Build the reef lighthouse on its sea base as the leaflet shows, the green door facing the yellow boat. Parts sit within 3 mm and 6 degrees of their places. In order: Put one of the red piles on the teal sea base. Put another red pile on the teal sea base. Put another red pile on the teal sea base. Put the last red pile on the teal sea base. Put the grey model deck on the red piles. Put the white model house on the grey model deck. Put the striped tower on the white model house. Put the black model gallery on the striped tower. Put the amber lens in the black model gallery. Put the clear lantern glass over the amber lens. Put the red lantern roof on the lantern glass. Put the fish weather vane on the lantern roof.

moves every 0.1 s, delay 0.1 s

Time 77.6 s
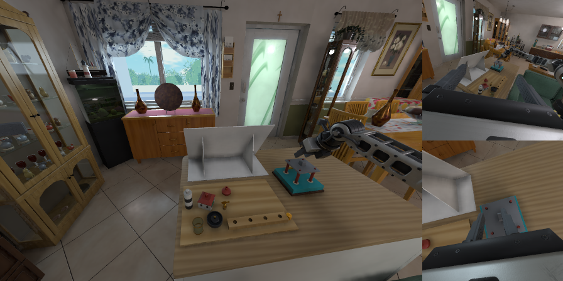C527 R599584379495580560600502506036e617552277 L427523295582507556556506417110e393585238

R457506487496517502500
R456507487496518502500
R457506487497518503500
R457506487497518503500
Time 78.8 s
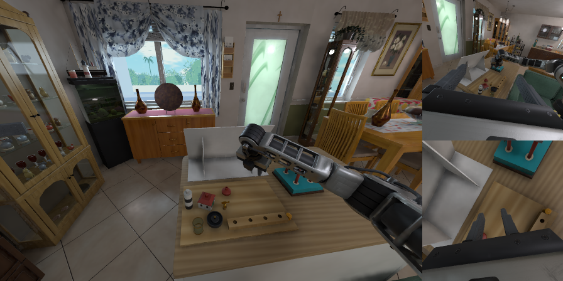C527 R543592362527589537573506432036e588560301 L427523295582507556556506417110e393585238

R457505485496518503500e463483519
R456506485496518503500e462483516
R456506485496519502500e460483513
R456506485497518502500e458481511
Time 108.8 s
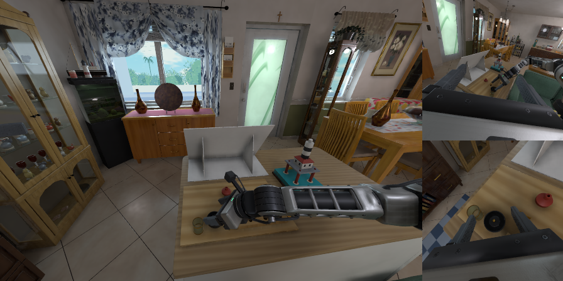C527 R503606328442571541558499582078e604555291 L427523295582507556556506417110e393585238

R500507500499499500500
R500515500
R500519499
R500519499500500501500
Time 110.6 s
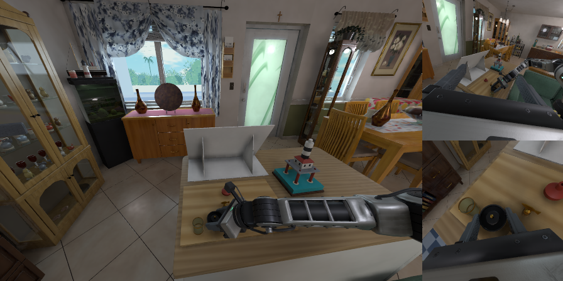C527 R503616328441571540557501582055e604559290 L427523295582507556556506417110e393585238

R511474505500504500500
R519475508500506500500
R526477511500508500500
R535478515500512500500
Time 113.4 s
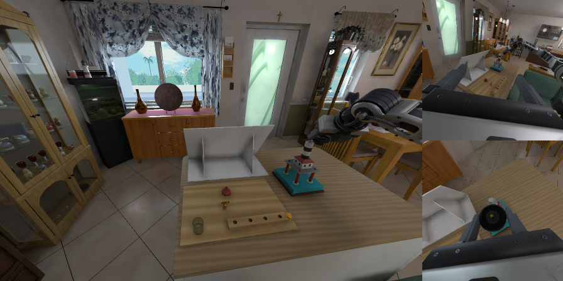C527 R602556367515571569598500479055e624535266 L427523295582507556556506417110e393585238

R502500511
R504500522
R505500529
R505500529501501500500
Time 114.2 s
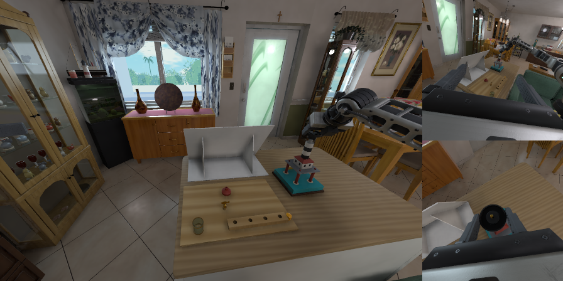C527 R605558381515571569598500478055e619536276 L427523295582507556556506417110e393585238

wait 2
R500501499
hold
R500503500
R500504500
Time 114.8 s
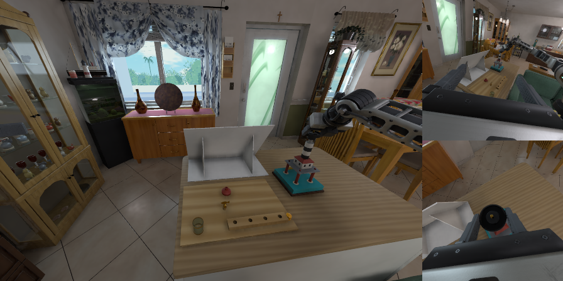C527 R605558381515571569598500478055e619536276 L427523295582507556556506417110e393585238

R500505500
R500505500
R500505500
R500505500
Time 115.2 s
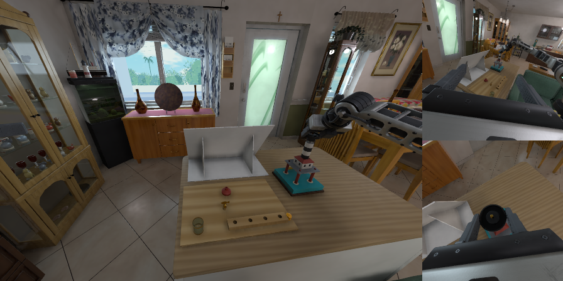C527 R605560381515571569598500478055e619537276 L427523295582507556556506417110e393585238

R500505500
R500505500
R500505499
R500504499
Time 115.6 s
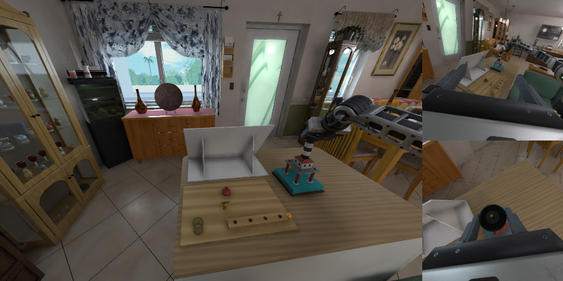C527 R605562381515571569598500478055e619537276 L427523295582507556556506417110e393585238

R500504500
hold
hold
hold
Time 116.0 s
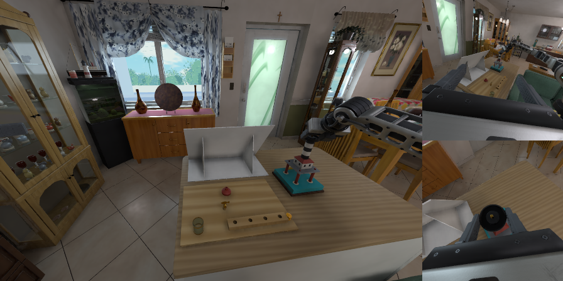C527 R605562381515570570598501478055e620537276 L427523295582507556556506417110e393585238

R500502500499500500520
R500499500
R500491500
R499481500
R499475499
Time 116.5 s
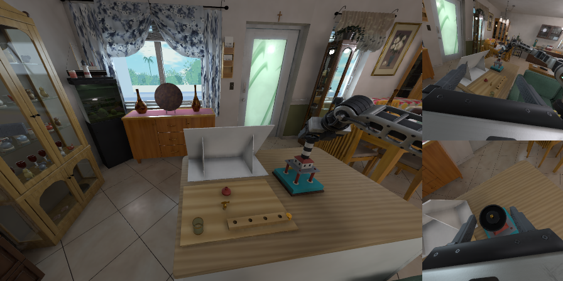C527 R605561381515571569598500478075e619537276 L427523295582507556556505417110e393585238

R498475497500501500500
R495486492499505501500
R490499485498509501465
R486511478497512502500
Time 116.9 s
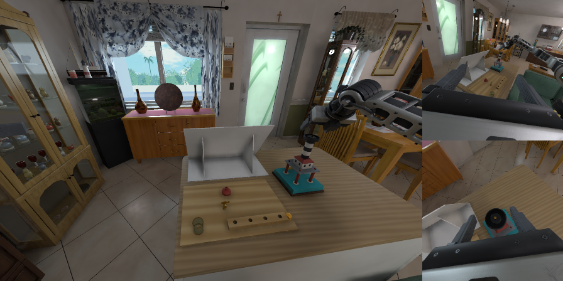C527 R604552380516571569597501477075e619535277 L427523295582507556556506417110e393585238

R482519472496515503500
R480524470496517503500
R480525470496517503500e499500502
R480524469496517503500
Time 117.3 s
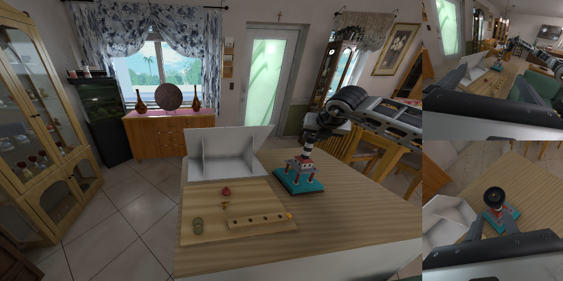C527 R597559368528575560589503455040e619536276 L427523295582507556556506417110e393585238

R479524469495517503500
R479525469495517504500
R479525469495518504500
R479527468495518503500
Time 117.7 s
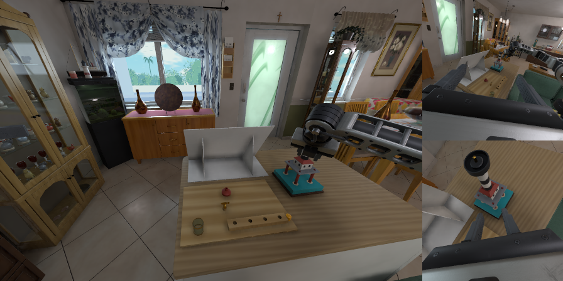C527 R589569356537579549577503436040e618538279 L427524295582507556556506417110e394586238

R478531469496517503500
R479536471496516503500
R481540473496515503500e491510511
R485542477497512503500
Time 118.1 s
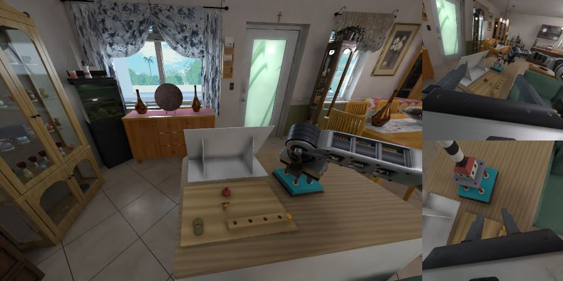C527 R580582343543584534558503419040e614542283 L427524295582507556556506417110e394586238

R488543483498509502500
R492539490498505501500
R497532495499503501500
R499522498
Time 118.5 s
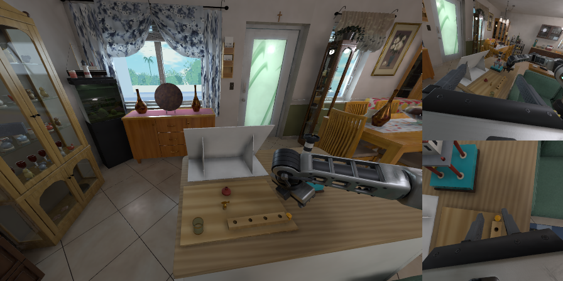C527 R573601333546586522543500410040e611547286 L427523295582507556556506417110e393585238

R500514499
R500507500
hold
hold
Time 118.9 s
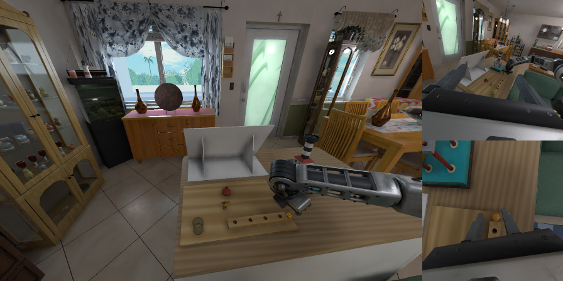C527 R573608333545587522542500409040e610550286 L427523295582507556556506417110e393585238

hold
hold
R500507500
R501514500
R501518499499500500500
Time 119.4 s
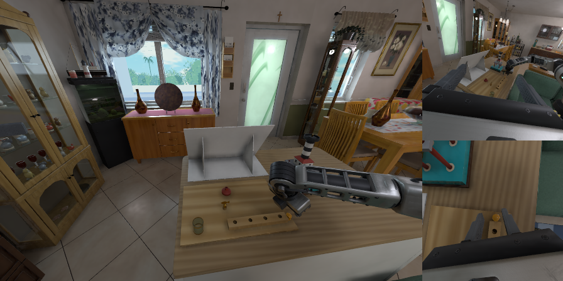C527 R573610333545587522542501409040e610550286 L427523295582507556556506417110e393585238

R501518499
R501515499
R501510499
R501505499
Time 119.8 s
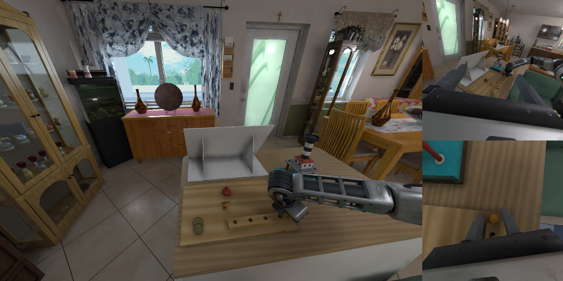C527 R573616333545587521542500409040e610553286 L427523295582507556556505417110e393585238

hold
R500500500
R500500500500500500469
hold
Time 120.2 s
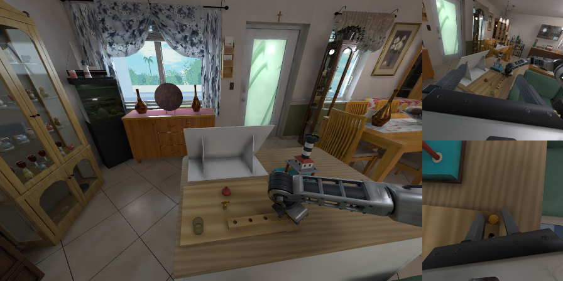C527 R574618332545587521542500409037e610553286 L427523295582507556556506417110e393585238

hold
R500500500
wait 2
R500490500
R500479500
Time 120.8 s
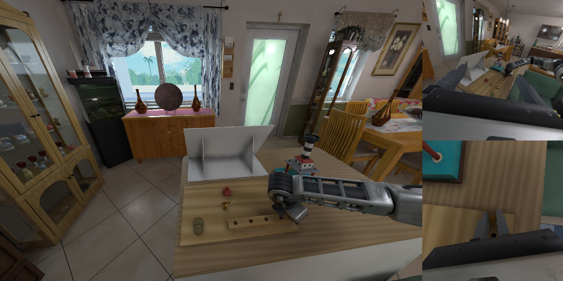C527 R574618332545587521542500409017e610553286 L427523295582507556556506417110e393585238

R500469501500499500500
R501464502e503486500
R503461504500499499500e504482500
R504462506500498500500e502485500
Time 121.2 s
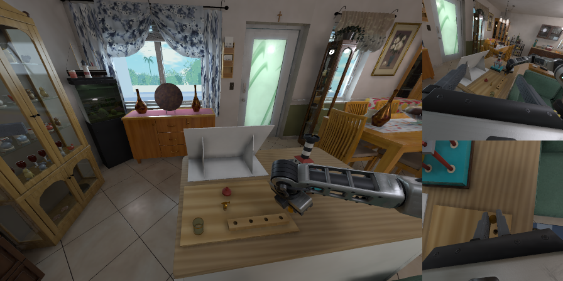C527 R574605333545587521543500410017e611549286 L427523295582507556556506417110e393585238

R505463508500497500500
R506463510500497500500
R508463513500496500500
R510464515500494500500
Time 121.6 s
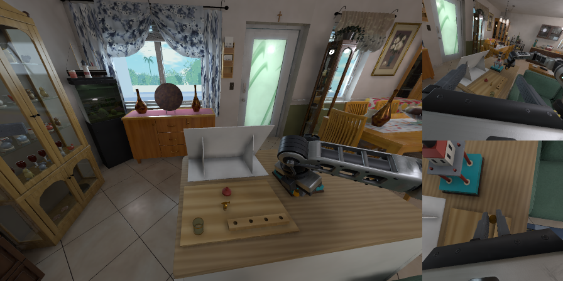C527 R576589336544587523547500412017e613543285 L427523295582507556556506417110e393585238

R513464520500492500500
R516463525500491500500
R519464530500489499500
R521467533501488499500
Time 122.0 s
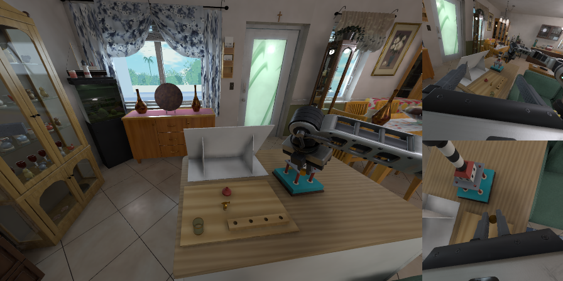C527 R581573345541587527556500417017e614538284 L427523295582507556556506417110e393585238

R523470536501486500500
R525473538500485500500
R525475539500485500500
R525476540501485500500
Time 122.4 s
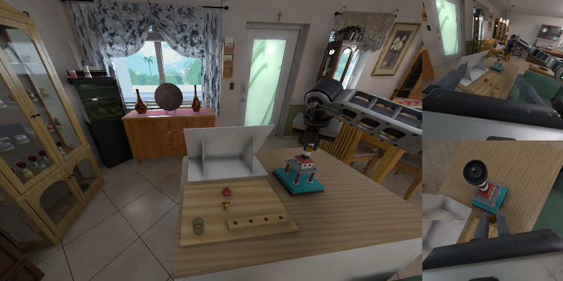C527 R591559360535587535572499430017e613534285 L427523295582507556556506417110e393585238

R524477538501485499500
R522481535501486499500
R517490528501489500500
R513500521501492500500
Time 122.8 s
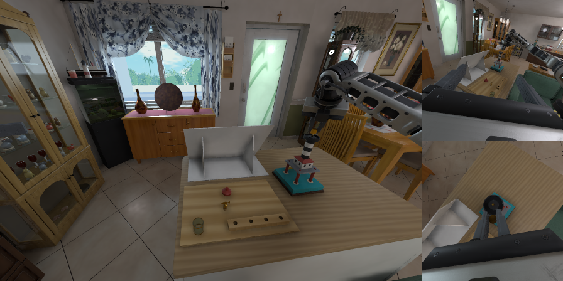C527 R602550376526587541585499447017e608530290 L427523295582507556556506417110e393585238

R508506513
R503509505501498499500
R500507501
R500503500500500500500
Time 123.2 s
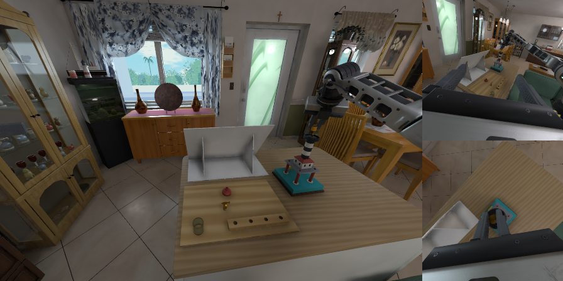C527 R606551382523587544589500454017e606530292 L427523295582507556556505417110e393585238

hold
hold
hold
R500502498
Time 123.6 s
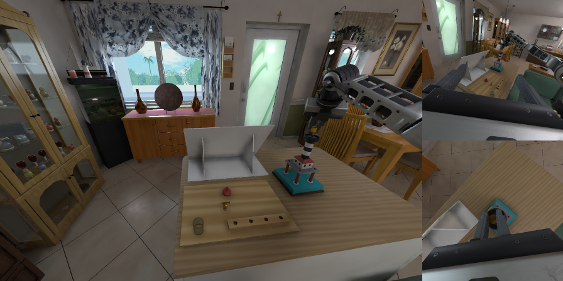C527 R606552382523587544589500454017e607531292 L427523295582507556556506417110e393585238

R500505497
hold
R501501499
hold
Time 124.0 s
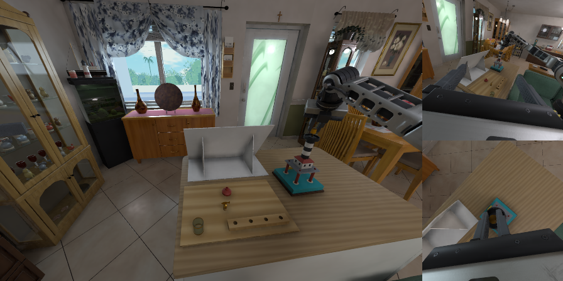C527 R606553381523587544589500454017e607531291 L427523295582507556556506417110e393585238

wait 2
R500501500
R500502500
R500503500
R500504500
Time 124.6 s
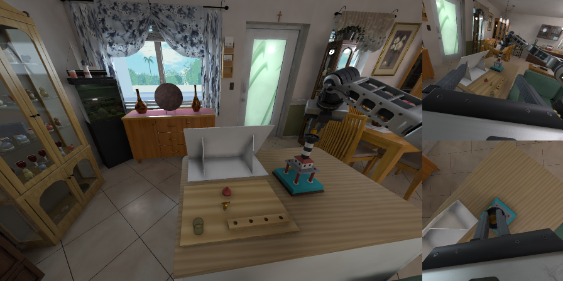C527 R606554381523587544589500454017e608532291 L427523295582507556556506417110e393585238

R500505500
R500506500
R500506500
R499505500
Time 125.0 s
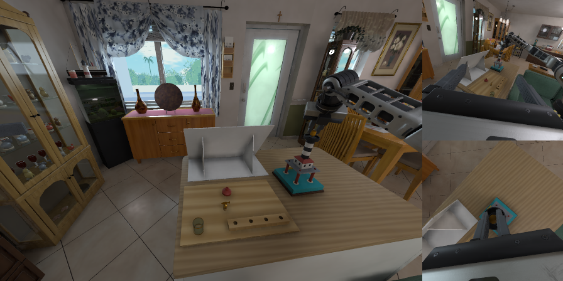C527 R606556381523587544589500454017e608532290 L427523295582507556556506417110e393585238

R499505500e502499497
R500505500
hold
hold
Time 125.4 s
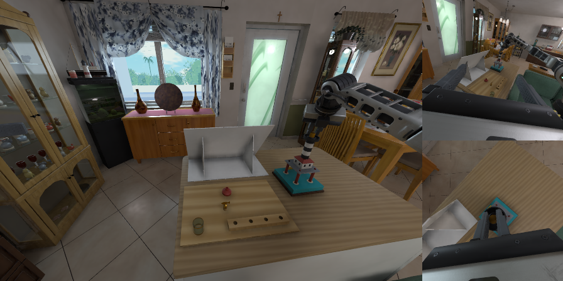C527 R606557381523586545589500454017e609532290 L427523295582507556556506417110e393585238

hold
R501502500500501500520
R501499500
R501490500
R499480499500499500521
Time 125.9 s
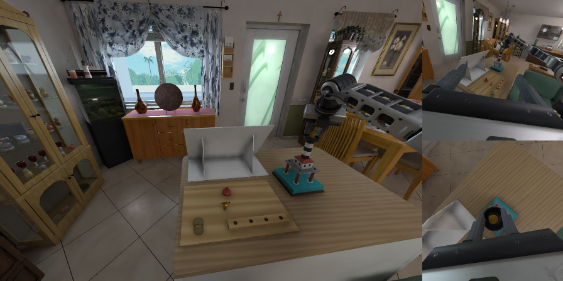C527 R606558381523586545589500454036e609532290 L427523295582507556556506417110e393585238

R494479496500498500500
R488484492500496500500
R479498485501492500500
R472511477501488500500
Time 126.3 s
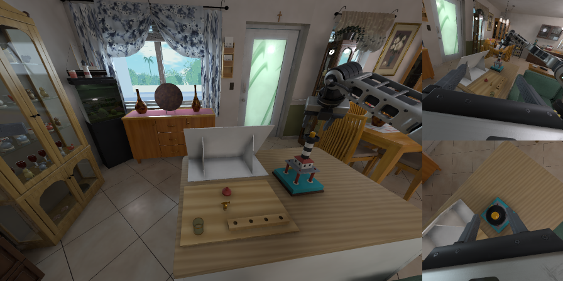C527 R604550380522586545590500455058e608530290 L427523295582507556556506417110e393585238

R466519472501486500500
R462522470501485500500
R460524469501484500500
R460523469501484501500
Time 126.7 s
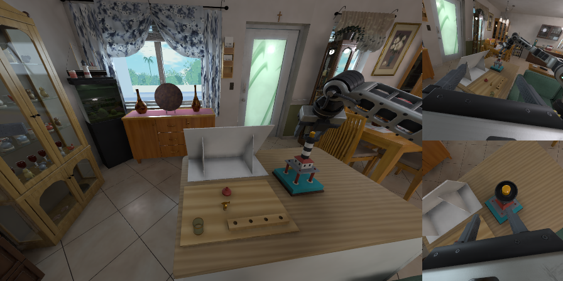C527 R589556368513585551597500475058e616534281 L427523295582507556556506417110e393585238

R459523469501484501500
R458523470501483500500
R457524472501483500500
R456524474501484501500
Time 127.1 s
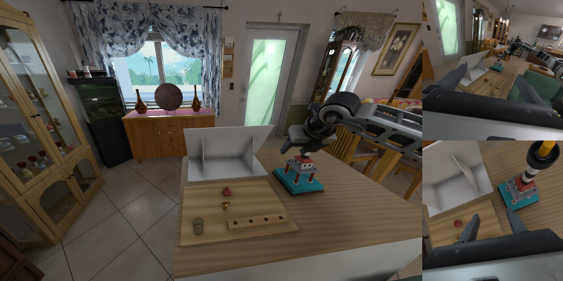C527 R571566355500584554600500499058e620537275 L427523295582507556556506417110e393585238

R455523476501484501500e500501502
R454523477501484501500e495504507
R453522479501484501500e493506512
R453523480501483501500
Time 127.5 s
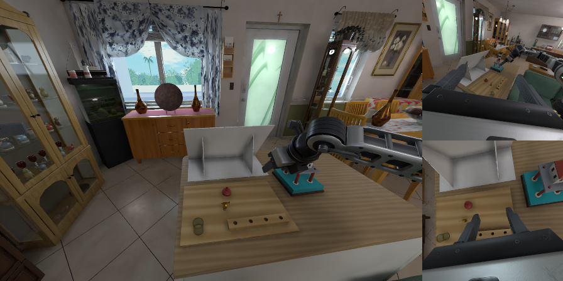C527 R552576344487583555597500523058e620539275 L427523295582507556556506417110e393585238

R452522481501483501500
R452523481501484501500
R451523483501484501500
R451523484501484501500
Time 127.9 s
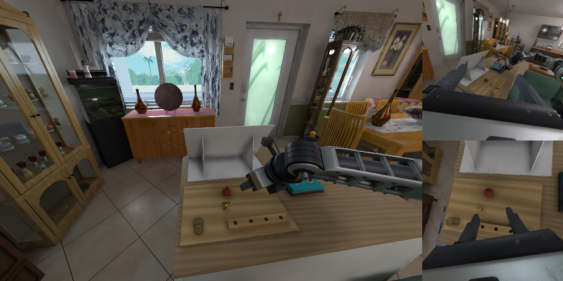C527 R534585337474582551590501544058e614543283 L427523295582507556556506417110e393585238

R451522486502484501500
R451522486502484501500e472514523
R451522486501484501500
R454520488501485501500
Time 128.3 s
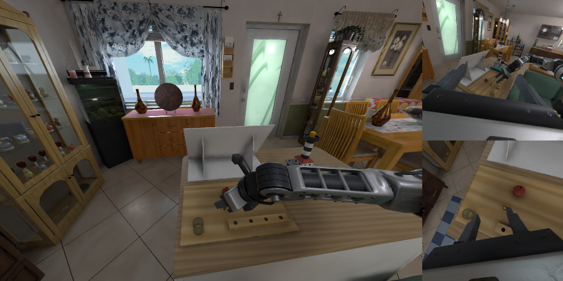C527 R509596329460580544575500566058e603550294 L427523295582507556556506417110e393585238

R460518489501488501500
R468515491501490501500
R478510494501493501500
R486506496500495501500
